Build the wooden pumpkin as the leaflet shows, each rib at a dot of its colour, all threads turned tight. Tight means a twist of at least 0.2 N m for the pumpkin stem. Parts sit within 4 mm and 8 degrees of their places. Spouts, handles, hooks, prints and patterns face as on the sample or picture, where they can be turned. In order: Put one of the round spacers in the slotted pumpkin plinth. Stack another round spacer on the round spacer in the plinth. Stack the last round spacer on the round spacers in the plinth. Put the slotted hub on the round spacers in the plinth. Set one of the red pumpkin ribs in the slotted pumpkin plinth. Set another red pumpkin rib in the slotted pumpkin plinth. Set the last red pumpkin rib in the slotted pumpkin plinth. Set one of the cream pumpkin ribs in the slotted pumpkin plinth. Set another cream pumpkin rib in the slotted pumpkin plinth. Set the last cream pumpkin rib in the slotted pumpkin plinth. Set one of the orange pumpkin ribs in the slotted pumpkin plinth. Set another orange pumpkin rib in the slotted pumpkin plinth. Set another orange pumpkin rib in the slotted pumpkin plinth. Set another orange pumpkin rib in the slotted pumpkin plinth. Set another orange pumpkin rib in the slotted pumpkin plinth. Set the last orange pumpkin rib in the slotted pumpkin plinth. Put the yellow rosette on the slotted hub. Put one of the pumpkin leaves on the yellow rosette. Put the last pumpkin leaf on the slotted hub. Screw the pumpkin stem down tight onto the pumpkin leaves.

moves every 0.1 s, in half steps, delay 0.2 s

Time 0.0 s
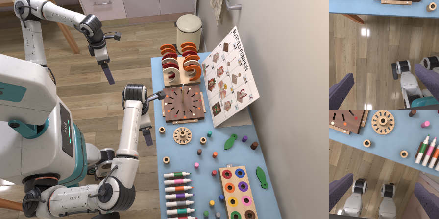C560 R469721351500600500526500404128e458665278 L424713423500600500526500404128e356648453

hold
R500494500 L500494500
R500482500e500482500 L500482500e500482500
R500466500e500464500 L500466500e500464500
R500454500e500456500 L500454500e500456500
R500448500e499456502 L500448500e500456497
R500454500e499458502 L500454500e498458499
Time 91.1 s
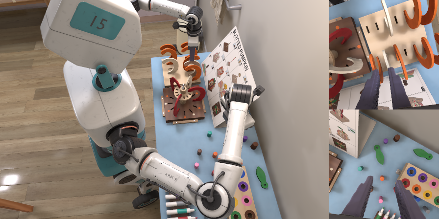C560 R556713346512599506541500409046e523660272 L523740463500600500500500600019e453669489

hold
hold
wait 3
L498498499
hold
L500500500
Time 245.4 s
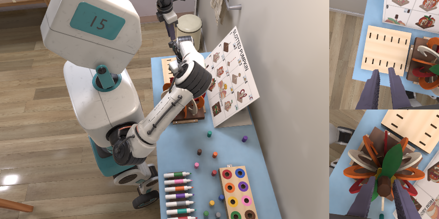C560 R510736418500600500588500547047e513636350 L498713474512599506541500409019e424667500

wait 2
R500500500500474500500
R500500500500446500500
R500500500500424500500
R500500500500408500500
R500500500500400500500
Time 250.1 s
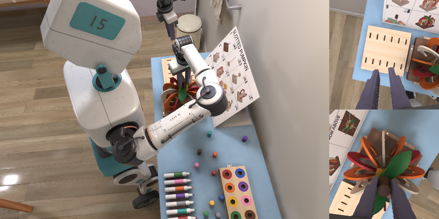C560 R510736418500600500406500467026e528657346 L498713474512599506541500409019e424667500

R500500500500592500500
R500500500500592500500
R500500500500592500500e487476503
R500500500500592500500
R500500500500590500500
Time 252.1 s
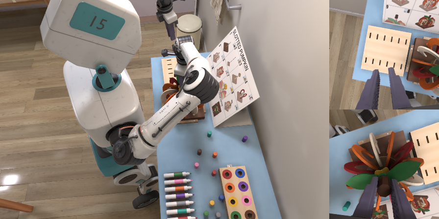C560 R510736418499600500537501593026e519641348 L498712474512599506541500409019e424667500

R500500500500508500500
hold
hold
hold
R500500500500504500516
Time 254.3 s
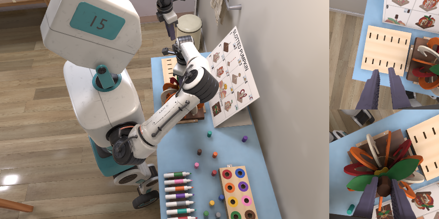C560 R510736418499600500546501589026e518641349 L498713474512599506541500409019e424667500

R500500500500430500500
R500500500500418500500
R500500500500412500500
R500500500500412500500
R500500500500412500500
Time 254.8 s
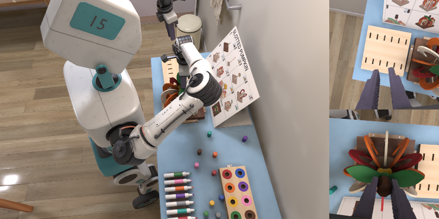C560 R510736418500600499491501600026e521644348 L498713474512599506541500409019e424667500

R500500500500412500500
R500500500500414500500e510516498
R500500500500416500500
R500500500500428500500
R500500500500444500500
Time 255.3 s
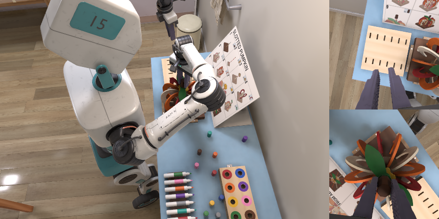C560 R510736418500600500420501560026e525650347 L498713474512599506541500409019e424667500

R500500500500468500500
hold
hold
R500500500500500500540
R502500501502500501540
R502500501502500501540
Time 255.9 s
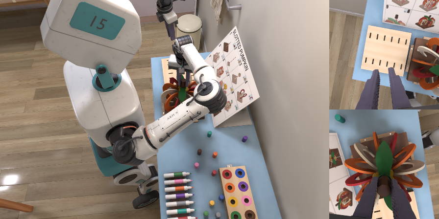C560 R510736418500600500404501529026e526653346 L498713474512599506541500409019e424667500

R500500500500500500540
R500500500500500500540
R500500500500502500534
hold
hold
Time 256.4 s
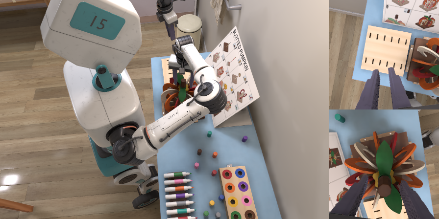C560 R510736418500600500404500529066e527653346 L498713474512599506541500409019e424667500

hold
R506500499500526500500
R511500499500556500500
R516500500500580500500
R518500500500596500500e489478501
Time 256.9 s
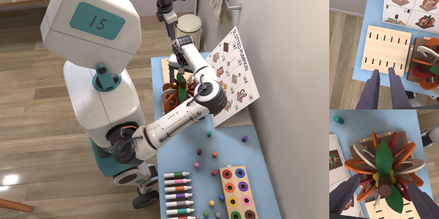C560 R511736418500600500407500538100e526653346 L498713474512599506541500409019e424667500

R518500500500604500500e486474501
R518500500500602500500
R517500501500586500500
R513502500500566500500
R508508499500536500500
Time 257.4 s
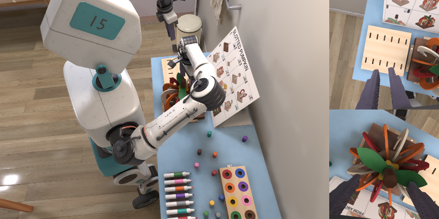C560 R516736418500600500471500596100e524647346 L498713474512599506541500409019e424667500

R503516500500512500500
R498522499
R498522499
R497516500
R496508502
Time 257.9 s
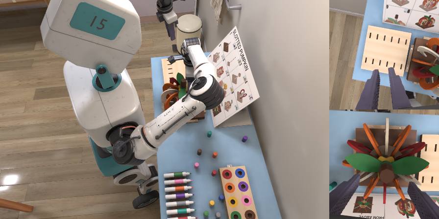C560 R518739418500600500503500600100e523647347 L498713474512599506541500409019e424667500

R494504501
R493502499
R490500500
R492498501
R494500501
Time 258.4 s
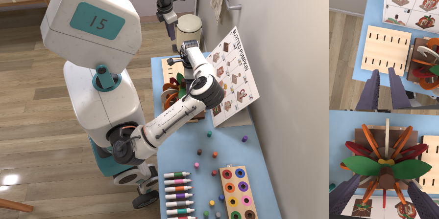C560 R516742418500600500503500600100e523648347 L498713474512599506541500409019e424667500

R497500500
R497500500
hold
hold
hold
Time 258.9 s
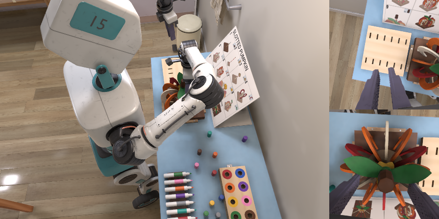C560 R515742418500600500502500600100e523648348 L498713474512599506541500409019e424667500

R503496500
R506490499
R506482499
R503478500
R497480500
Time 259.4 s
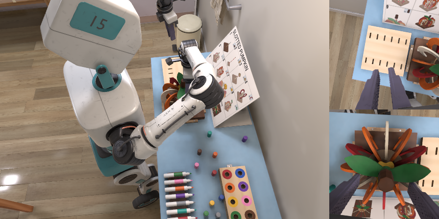C560 R515741418500600500502500600100e523647347 L498713474512599506541500409019e424667500

R494484501500496500500
R490492500500472500500
R487498500500446500500
R484502500500422500500
R484500500500404500500
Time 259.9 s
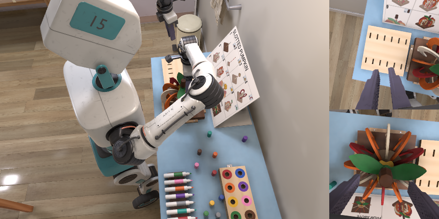C560 R514736418500600500493500600100e523646346 L498713474512599506541500409019e424667500

R488500498500396500500
R492500501500398500500e508516499
R494502501500414500500
R497500500500434500500
R500500500500462500500
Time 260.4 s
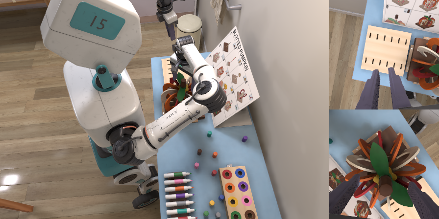C560 R511736418500600500419500558100e526651346 L498713474512599506541500409019e424667500

hold
hold
R500500500500502500460
R500500500500500500460
R500500500500500500460
hold
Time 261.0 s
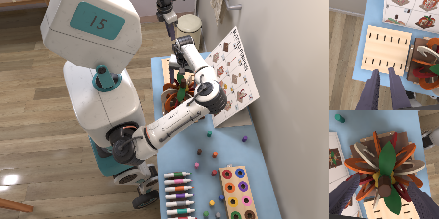C560 R511736418500600500404500529100e527653346 L498713474512599506541500409019e424667500

hold
R500500500500500500460
R500500500500500500460
R500500500500500500460
R500500500500500500460
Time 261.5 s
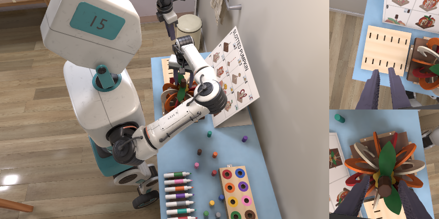C560 R511736418500600500404500530060e527653346 L498713474512599506541500409019e424667500

R500500500500500500460
R501500498500500500472
hold
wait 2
R500500500500522500500
R500500500500546500500
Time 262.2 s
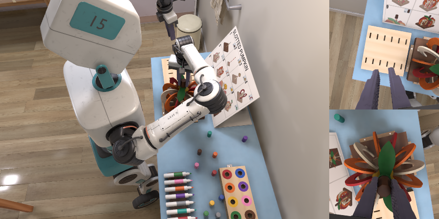C560 R510736418500600500404500529026e527653346 L498713474512599506541500409019e424667500

R501500498500564500500
R501500498500578500500
R501500498500584500500
R500500500500584500500
R500500500500584500500e483476504
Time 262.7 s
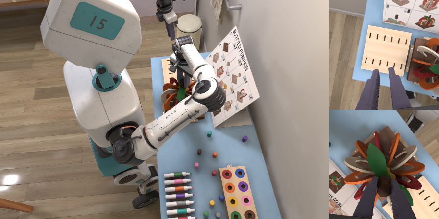C560 R510736418500600500434500575026e525650346 L498713474512599506541500409019e424667500

R500500500500584500500
R500500500500586500500
R500500500500586500500
R500500500500584500500
R500500500500580500500
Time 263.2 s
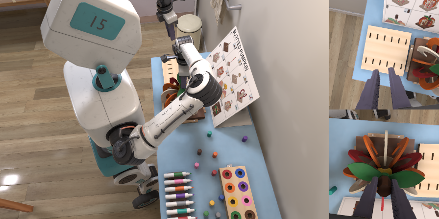C560 R510736418500600500509500600026e521644347 L498713474512599506541500409019e424667500

R500500500500562500500
R500500500500480500500
hold
hold
hold
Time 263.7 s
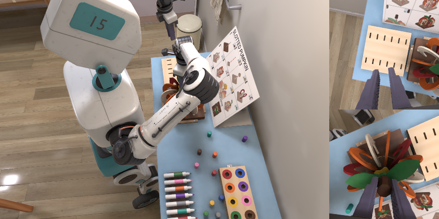C560 R510736418500600500540500592026e519641348 L498713474512599506541500409019e424667500

hold
R500500500500510500500
R500500500500520500500
R500500500500516500500
hold
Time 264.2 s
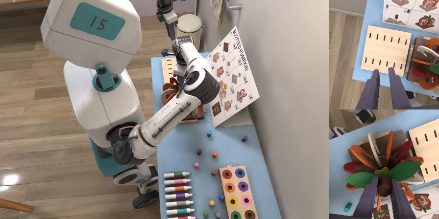C560 R510736418500600500543500590026e519642348 L498713474512599506541500409019e424667500

hold
hold
R500500500500504500500
R500500500500504500516
hold
hold
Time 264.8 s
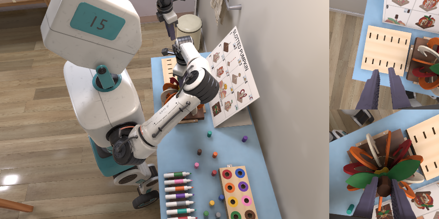C560 R510736418500600500546500589026e519641348 L498713474512599506541500409019e424667500

hold
hold
hold
R500484500
R500464500
R500444500
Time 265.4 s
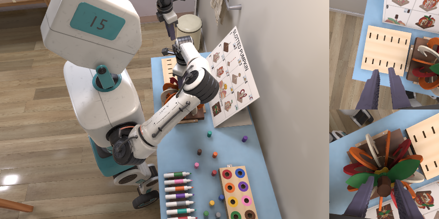C560 R510736418500600500547500588042e518641348 L498713474512599506541500409019e424667500

R501430498
R512430482
R523440459
R532458446
R534476443
